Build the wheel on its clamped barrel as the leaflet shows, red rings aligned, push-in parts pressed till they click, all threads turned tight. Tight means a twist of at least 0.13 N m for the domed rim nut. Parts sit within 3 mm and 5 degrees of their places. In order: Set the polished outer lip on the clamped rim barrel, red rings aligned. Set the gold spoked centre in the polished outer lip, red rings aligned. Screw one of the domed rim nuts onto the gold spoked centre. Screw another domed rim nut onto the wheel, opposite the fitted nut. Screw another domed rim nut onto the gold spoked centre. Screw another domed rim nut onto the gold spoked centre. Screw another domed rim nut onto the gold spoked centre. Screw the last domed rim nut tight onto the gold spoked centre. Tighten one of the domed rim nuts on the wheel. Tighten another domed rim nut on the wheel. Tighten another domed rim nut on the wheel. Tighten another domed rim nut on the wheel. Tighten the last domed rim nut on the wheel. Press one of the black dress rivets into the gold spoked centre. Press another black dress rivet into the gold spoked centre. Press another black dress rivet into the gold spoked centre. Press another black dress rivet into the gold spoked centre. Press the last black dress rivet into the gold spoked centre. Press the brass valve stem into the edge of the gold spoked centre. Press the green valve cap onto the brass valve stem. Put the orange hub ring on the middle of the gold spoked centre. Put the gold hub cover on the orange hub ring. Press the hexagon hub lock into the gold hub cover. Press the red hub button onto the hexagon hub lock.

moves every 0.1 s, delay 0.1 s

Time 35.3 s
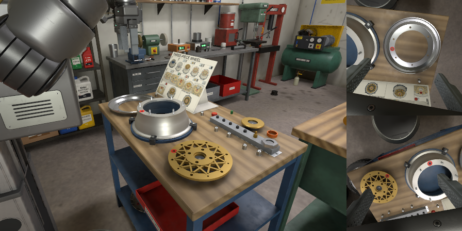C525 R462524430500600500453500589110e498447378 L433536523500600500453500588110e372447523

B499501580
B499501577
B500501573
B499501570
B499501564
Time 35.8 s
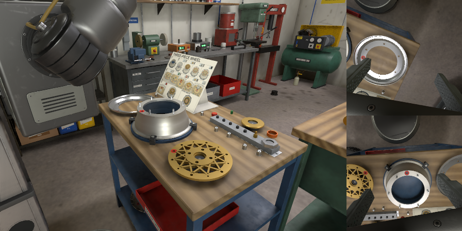C525 R449524446500600500432500574110e497447408 L397536528500600500432500574110e334447510

B499501559
L501499499 B500501555
R501500499 B500501549
B499501543
B499501537
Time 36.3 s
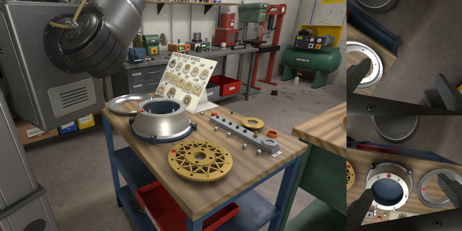C525 R434524457500600500417500555110e490447429 L364536524500600500417500555110e310447495

B499501531
L501500499 B500501525
L502500500 B500501518
R502500500 B500501511
hold
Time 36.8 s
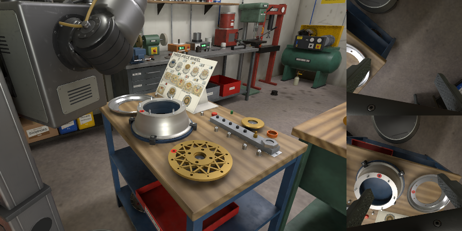C525 R426524461500600500411500546110e485447439 L349536520500600500411500546110e299447485

hold
R500500499
hold
hold
hold
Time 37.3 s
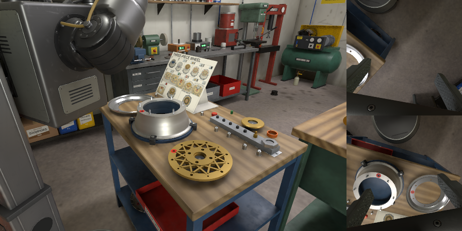C525 R426524461500600500411500546110e485447439 L349536520500600500411500546110e299447485

hold
hold
B500500500
L499500500
L495501502501500499500
L490502503502499499500
